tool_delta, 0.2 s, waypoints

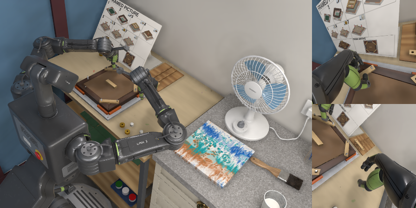R 33 1074 1157, 0 100 0, 41 0 91, 33, tips 15 23 124, 23 71 125, 6 71 125, -10 40 66, -21 39 60. L -121 1117 1416, 15 99 0, -6 1 -100, 17, tips 16 -25 106, 17 -70 107, 6 -43 74, -10 -40 64, -21 -39 58. Base. Camera 1191, 6 70 71, 100 -8 0

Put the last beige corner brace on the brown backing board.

R500500500500500500501t500499500i500501500m500501500r500500500l499500500 L557506496497495523497t500499500i500501500m500500501r500500502l500500502 B500500500
